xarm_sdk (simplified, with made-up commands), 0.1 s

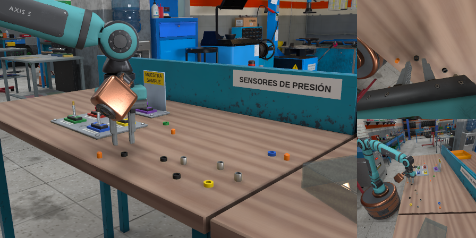R 729 -69 43, 0 0 -100, 99 -11 0, 28. Camera 543 -873 296, 36 90 -25, 92 -38 -2
arm.set_servo_cartesian([729.4, -68.8, 42.5, -179.9, -0.2, 83.9])
arm.set_gripper_position(215)

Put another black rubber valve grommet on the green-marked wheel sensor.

arm.set_servo_cartesian([729.4, -67.1, 42.1, -179.9, -0.2, 83.9])
